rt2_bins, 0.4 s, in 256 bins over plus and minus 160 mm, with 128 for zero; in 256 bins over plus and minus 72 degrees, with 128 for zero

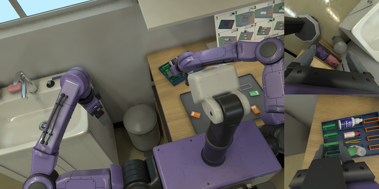R 618 -55 857, 52 17 -84, 32 -95 0, 44. L 340 340 1081, 1 0 -100, 86 50 0, 93. Base. Camera -155 168 1827, 58 -2 -82, -23 -96 -14

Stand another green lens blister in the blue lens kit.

0 128 128 123 127 128 128 146 128 128 128 128 128 128 3 128 128 128
